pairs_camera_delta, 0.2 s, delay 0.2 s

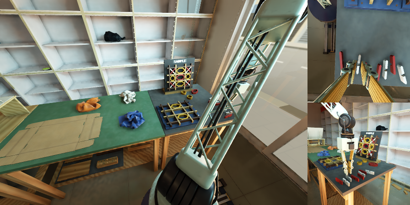R 632 29 915, -2 79 61, -17 -60 78, 18. Base. Camera 651, 0 -79 -61

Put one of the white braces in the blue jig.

position x=+5 y=+6 z=+8 rotation rx=+0.5 ry=+0.7 rz=-0.9 | base forward=+0 left=+0 turn_left=+0.0
